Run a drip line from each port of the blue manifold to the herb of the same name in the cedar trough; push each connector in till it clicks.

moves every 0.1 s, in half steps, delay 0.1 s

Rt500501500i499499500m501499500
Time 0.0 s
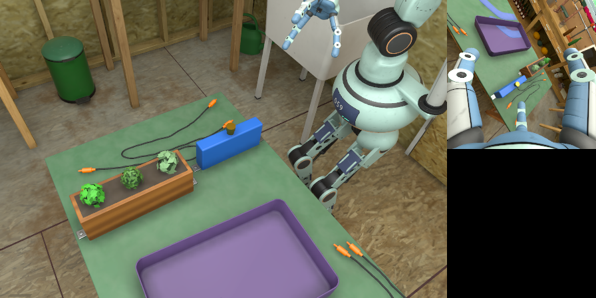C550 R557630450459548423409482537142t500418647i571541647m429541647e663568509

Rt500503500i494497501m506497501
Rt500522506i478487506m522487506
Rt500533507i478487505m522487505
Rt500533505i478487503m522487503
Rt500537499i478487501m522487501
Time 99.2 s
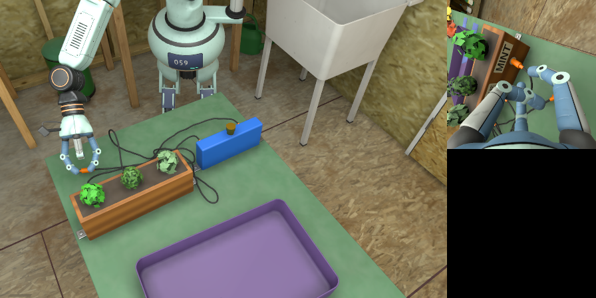C550 R409708402515566426475575562031t500529602i518510646m482510646e434617507

R511490512509554496500
R511492509511554502500
R513496508513552508500
R515498507510550515500
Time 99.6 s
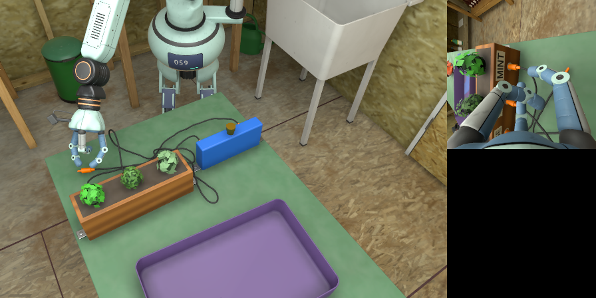C550 R410706405488571430504571571031t500529602i518510646m482510646e443607509

R516498506507550517500
R517502510505552514500
R517504513503554510500
R516506516500556507500
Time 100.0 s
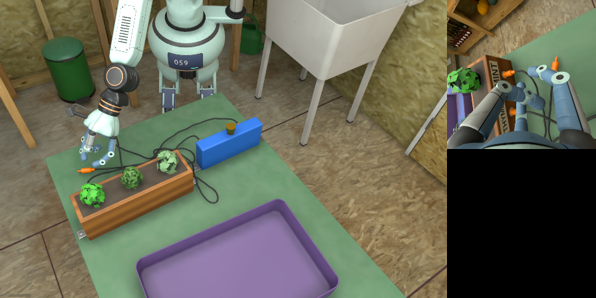C550 R412706407460571442522568570031t500529602i518510646m482510646e454606507

R514508519497556502500
R511510522492556496500
R508514521491554491500
R505516521489554488500
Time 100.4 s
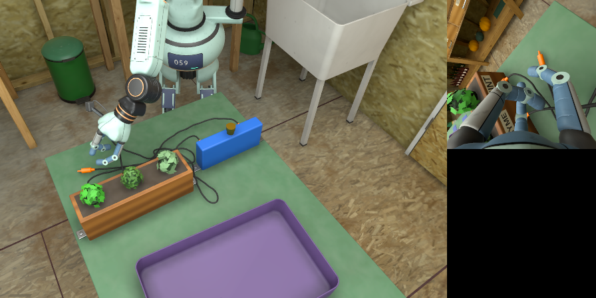C550 R415708413438570465551570549031t500529602i518510646m482510646e461611503

R502524520490552485500
R496532515491542487500
R493540510493532490500
R492536506495518494500
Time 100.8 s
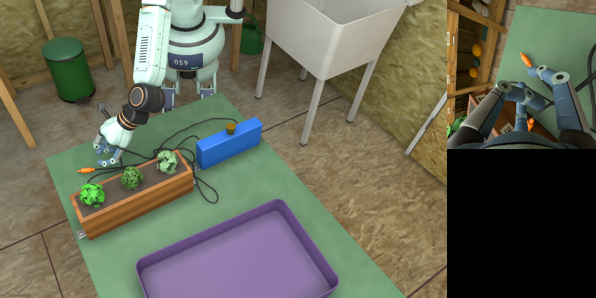C550 R415714417436574482571567523031t500529602i518510646m482510646e463617500

R493526500498506497500
R497514500
hold
R500500500
